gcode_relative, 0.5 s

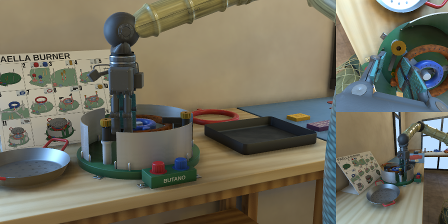R 687 201 104, 0 0 -100, 76 -65 0, 42. Base. Camera -290 748 406, 80 -55 -24, -57 -82 0

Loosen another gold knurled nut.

G91 G1 X25.3 Y-13.0 Z50.5 A-0.1 B0.1 C9.0 S41.7
